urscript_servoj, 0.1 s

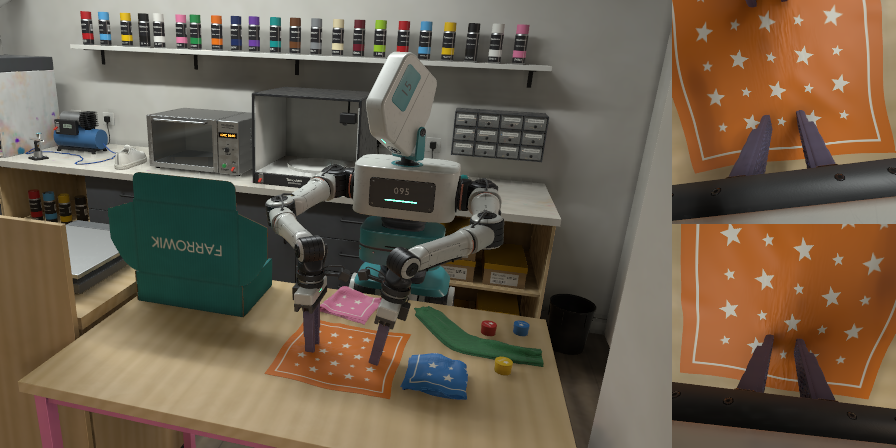R joints 83 18 -83 57 -96 89 -52, 595 -137 14, 0 5 -100, 100 1 0, 31. L joints 88 7 -95 49 -80 78 -50, 597 31 15, 0 -19 -98, -100 -1 0, 36. Torso joints 322. Base. Camera 1767 225 747, -92 -24 -32, -27 96 4
servoj([1.4510, 0.3184, -1.4549, 0.9935, -1.6699, 1.5470, -0.9103]) # right
rq_move(194) # right
servoj([1.5394, 0.1283, -1.6612, 0.8488, -1.3884, 1.3584, -0.8661]) # left
rq_move(183) # left
set_torso([0.322])
set_base([0.000, 0.000, 0.0000])

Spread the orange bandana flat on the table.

servoj([1.4449, 0.3085, -1.4574, 0.9781, -1.6695, 1.5418, -0.9159]) # right
rq_move(204) # right
servoj([1.5324, 0.1335, -1.6637, 0.8526, -1.3902, 1.3512, -0.8688]) # left
rq_move(203) # left
set_base([0.000, 0.000, 0.0001])
